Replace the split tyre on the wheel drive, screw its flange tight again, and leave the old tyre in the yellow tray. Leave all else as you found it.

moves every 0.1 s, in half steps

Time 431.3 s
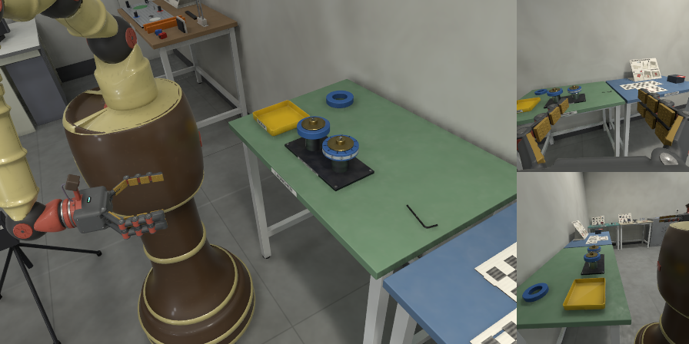C538 R433630406597507523523501403132e372526423

R501498504
B501496500
B504486500
R504498499 B507473500
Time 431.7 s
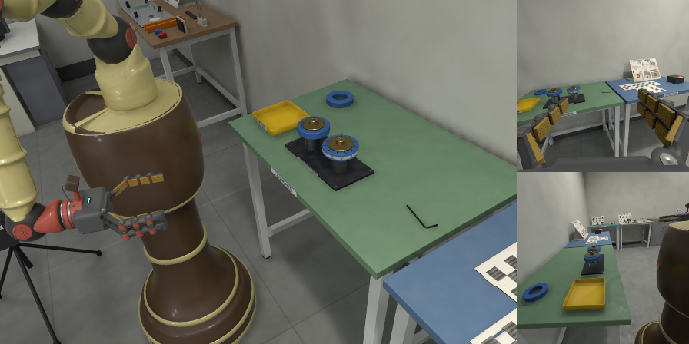C538 R434630404597507523523501403132e373526421

R507500494 B510462500
B512456500
B513455500
B512459500
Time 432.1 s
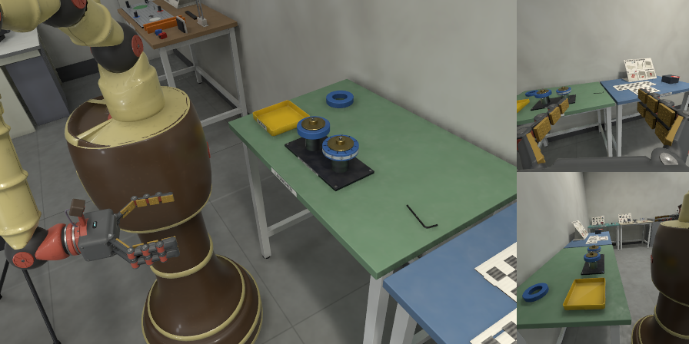C538 R444631386597507523523502403132e381526406

B509468500
B505481500
hold
hold
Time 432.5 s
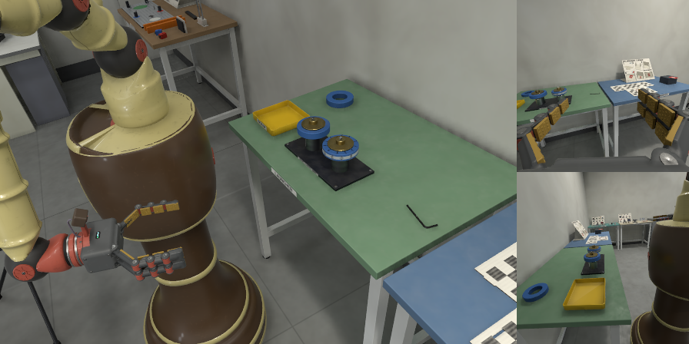C538 R447630381597507523523502403132e385525398

hold
hold
hold
hold
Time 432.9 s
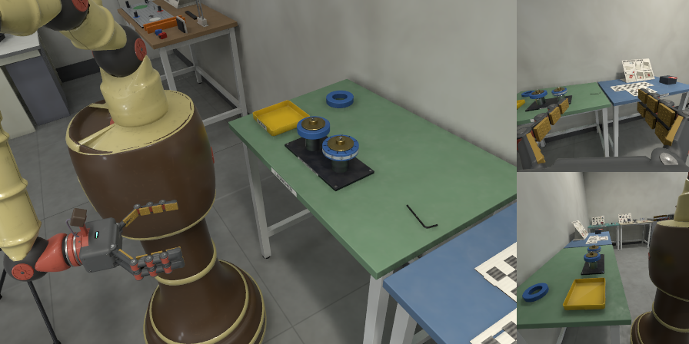C538 R446630381597507523523502403132e385526398

hold
hold
R532502541502490516460
R566508577504480530460
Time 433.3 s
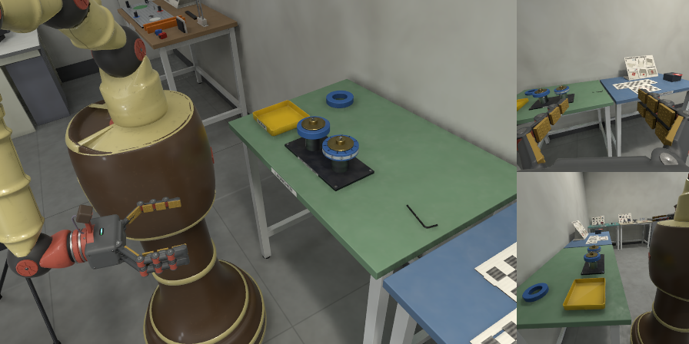C538 R448631383596510525525503403132e387524399

R586510598503474539460
R584510599503474539500
R580510598501474539460
R578510596497476540460
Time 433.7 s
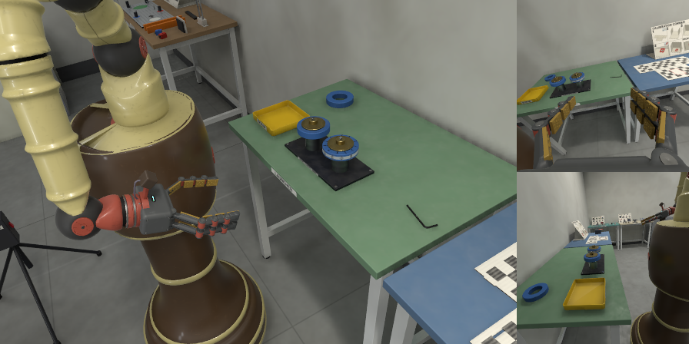C538 R467634405582536544541515410106e405511407

R577510594495478539460
R578508596492478538460
R578508596490480536460
R577508594488480537460
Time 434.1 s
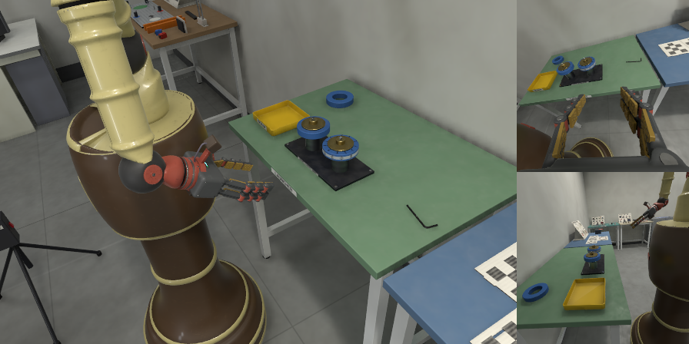C538 R483636424562559551549522416069e424499421

R575508595487482535460
R575506593485482534468
R575506593482484530500
R575506593479484529500
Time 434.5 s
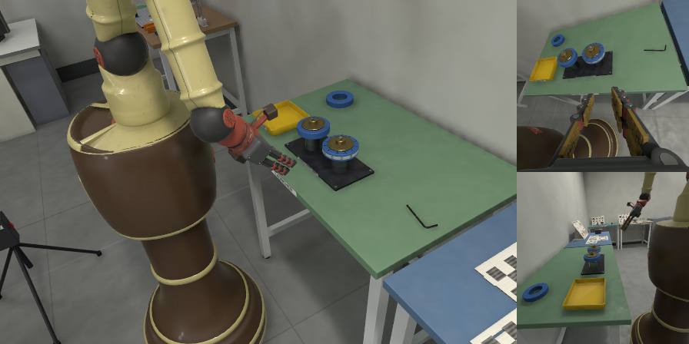C538 R499639443540577550553525419033e441491439

R577506592479484527500
R576506591478486525500
R576508591476488524500
R574508591473486520500
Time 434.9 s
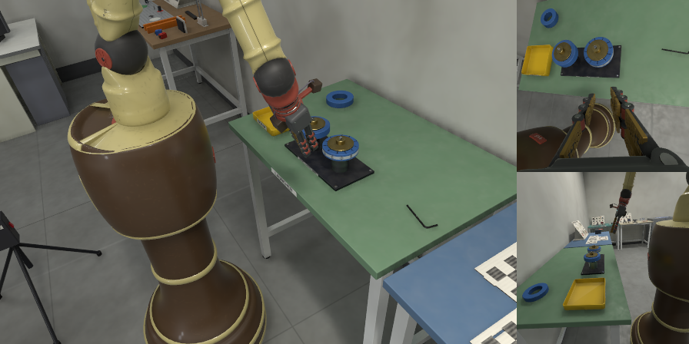C538 R515641462519590539557522421032e455487458

R576506591472486518500
R576506591471488517500
R576506591469490515500
R576506591468488511500
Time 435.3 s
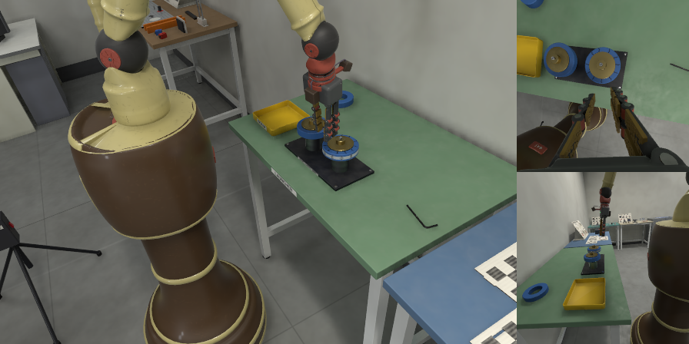C538 R531643480504598519562512423032e467489475

R573506587467488507500
R564510577468490505500
R545516556478494502500
R528522533490496501500
